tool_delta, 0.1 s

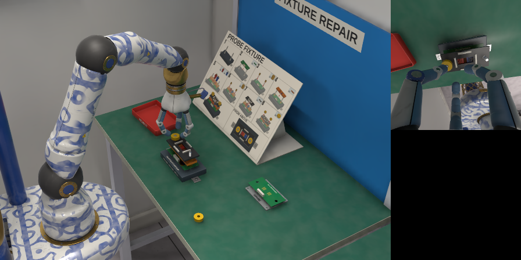R -58 1006 1357, -1 100 -1, -18 -1 -98, 38, tips 0 -27 147, 23 14 147, -23 14 146. Base. Camera 1131, 0 60 80, 100 0 0

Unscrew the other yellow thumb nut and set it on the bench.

R493483514501500519501t500500500i500500500m500500500 B500500500
